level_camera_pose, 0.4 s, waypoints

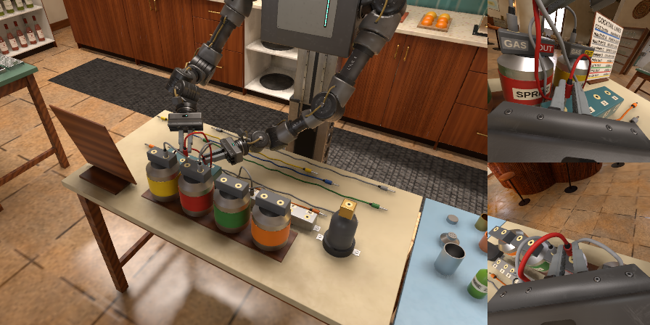R -186 687 909, 4 52 -85, -100 0 -5, 14. L -132 809 1014, -91 6 -42, -42 0 91, 14. Base. Camera 935, 0 63 77, 100 0 0
R453672477504552415400500495014 L467702503409506458458500591014 B500500500

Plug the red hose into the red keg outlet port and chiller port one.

R454673477504552415400500495000 L467703503410506458458500591000
